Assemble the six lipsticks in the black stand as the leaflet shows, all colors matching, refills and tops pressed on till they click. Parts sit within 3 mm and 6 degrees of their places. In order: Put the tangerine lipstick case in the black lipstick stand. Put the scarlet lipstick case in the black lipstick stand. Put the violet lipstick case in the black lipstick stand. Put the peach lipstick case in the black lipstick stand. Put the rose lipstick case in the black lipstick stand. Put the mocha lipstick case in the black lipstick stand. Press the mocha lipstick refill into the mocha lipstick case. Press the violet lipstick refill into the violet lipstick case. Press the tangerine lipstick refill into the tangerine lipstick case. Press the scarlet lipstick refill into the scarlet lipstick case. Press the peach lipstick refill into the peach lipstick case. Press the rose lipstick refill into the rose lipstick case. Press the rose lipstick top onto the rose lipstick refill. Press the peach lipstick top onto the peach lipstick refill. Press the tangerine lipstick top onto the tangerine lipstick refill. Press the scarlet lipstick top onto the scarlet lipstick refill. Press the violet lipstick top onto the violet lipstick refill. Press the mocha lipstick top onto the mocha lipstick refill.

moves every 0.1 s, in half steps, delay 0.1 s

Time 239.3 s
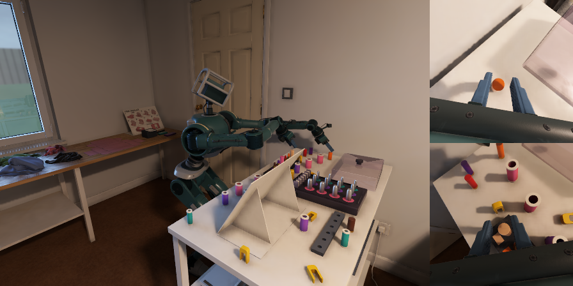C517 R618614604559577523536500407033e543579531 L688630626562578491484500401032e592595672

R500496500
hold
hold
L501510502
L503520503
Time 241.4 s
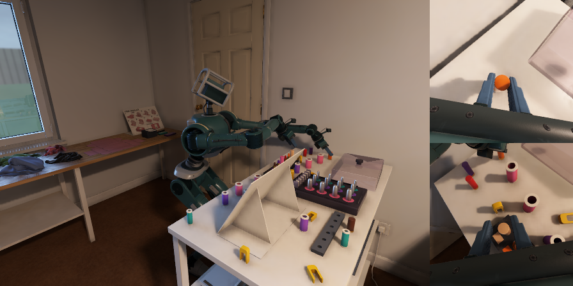C517 R617613603559578523536500407033e542578530 L688638626562578490485500401023e591598672

R464492424 L459434484500508500500
R456490412 L437430477500512500500
R453490407 L422432471500516500500
R451492406 L412440468500518500500
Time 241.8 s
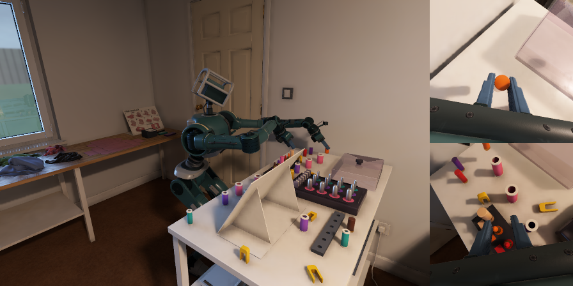C517 R609611587559577523536500407033e536578516 L678624622562578486478500402023e590595678

R453492404 L405448466501520502500
R453490404e429498426 L401456464500522503500e491480536
R454492406e424498433 L400464463500522503500e490486529
R453490404 L397470463500522503500e490492526
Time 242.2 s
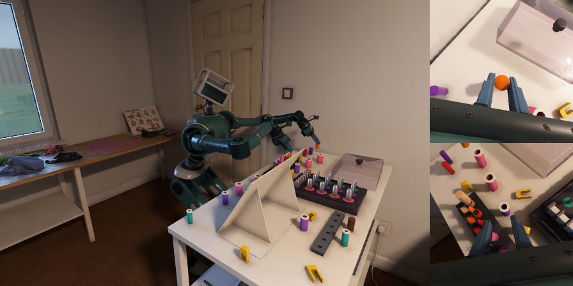C517 R598609567559577523536500407033e522579499 L659613615559577477464500407023e588592687

R453492404 L396474461501522502500
R453490407 L396478461500522500500
R453492407 L395480459498520501500
R453490404 L393484461500520503500
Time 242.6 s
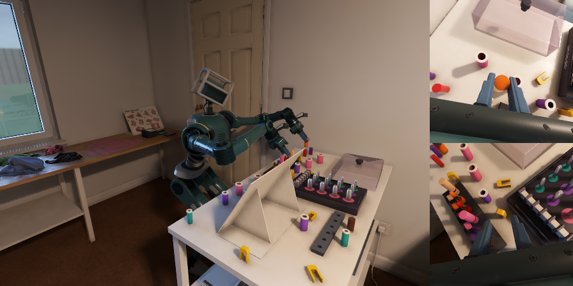C517 R589607549559577523536500407033e504580487 L640607608556577470452501413023e587590691

R453492404 L393488461501518502500
R455490407 L401498464500516500500
R459492415 L414510470498512501500
R465492428 L438524478500508503500
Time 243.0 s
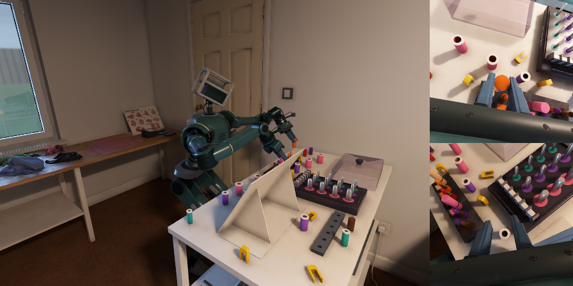C517 R578605527559577523536500407033e485582480 L616605599551577462440501420023e587589690

R473494445 L466536487500506503500
R484496464 L488532494
L497518500
L500504500
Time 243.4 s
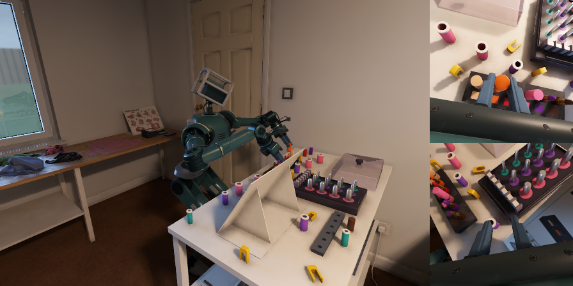C517 R573604517559578523536500407033e475583478 L610611597549578460438500422023e587592689

hold
hold
L500512497
L500524497
L502532499
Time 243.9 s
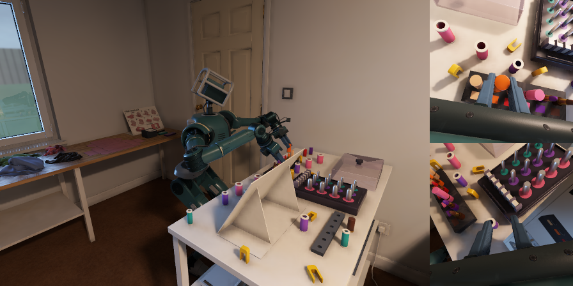C517 R573604517559578523536500407033e475583478 L610613597549578460438500422023e587593689

L500534500
L500530500
L499526498
L500518500
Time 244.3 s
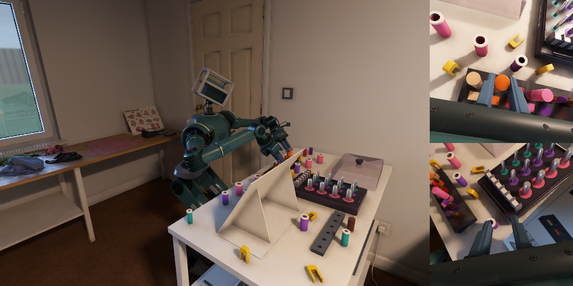C517 R573604517559578523536500407033e475583478 L610619596549578461438500422023e586596690

L498514501
hold
hold
hold
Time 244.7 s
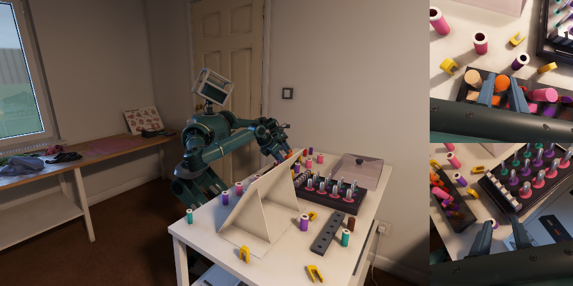C517 R573604517559578523536500407033e475583478 L610622597549578461438500422023e586597690

hold
L503500500
L503502500
L500506500
L500510500
L500512500
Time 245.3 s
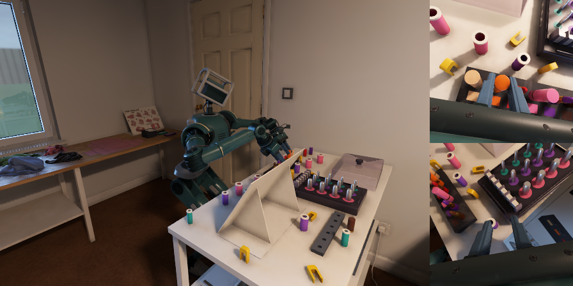C517 R573604517559578523536500407033e475583478 L610623597549578461438500422023e586597691

L500512500
L500512500
L500512500
L500512500
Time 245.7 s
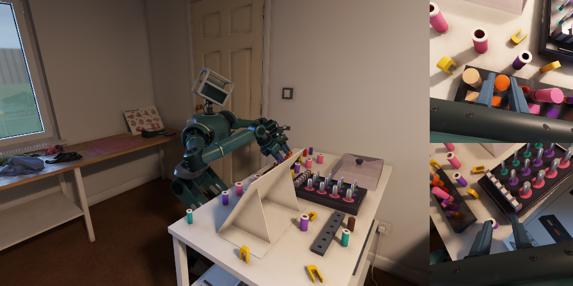C517 R573604517559578523536500407033e475583478 L610625596549578461438500422023e586598691

L500514500
L500518500
L500522500
L500526500
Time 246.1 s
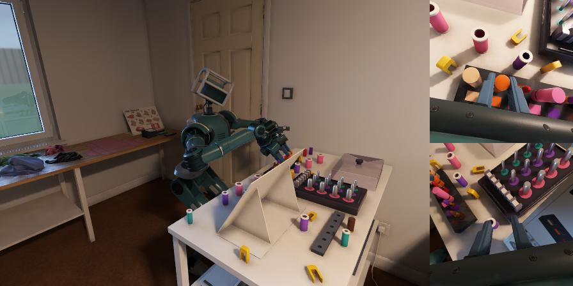C517 R573604517559578523536500407033e475583478 L610625597550577460438500422023e585599691

L502502499501500502500
hold
hold
hold
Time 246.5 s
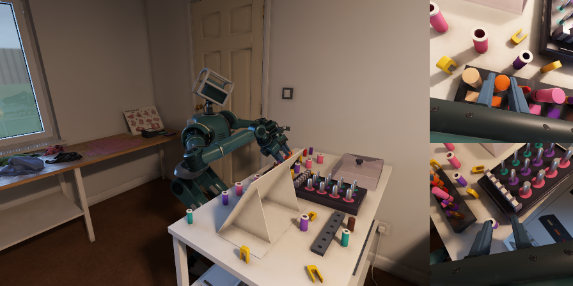C517 R573604517559578523536500407033e475583478 L610625597550577461438500422023e585599691

hold
hold
L500502500500500500510
hold
hold
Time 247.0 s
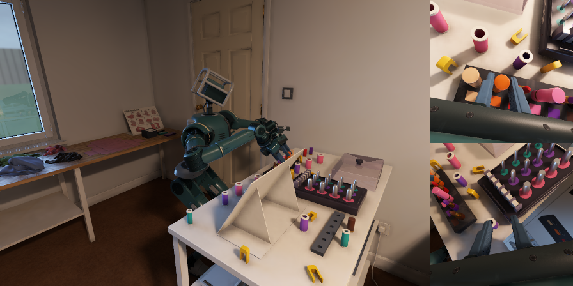C517 R573604517559578523536500407033e475583478 L610626597550577461438500422030e585599691

hold
L500496500
L500482500
L501466502501500502500
L505452506501498502500
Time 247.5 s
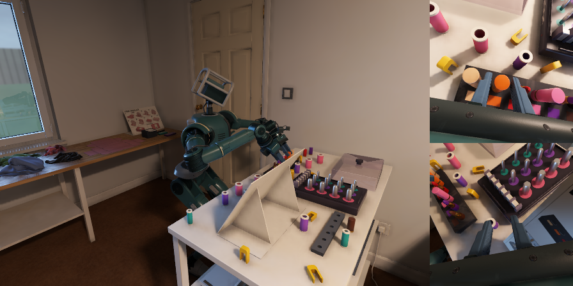C517 R573604517559578523536500407033e475583478 L610624597550577461438500422033e586598691

L515448516503496503500
L536460538504490505500
L555478558506484508500
L567496572508478509500
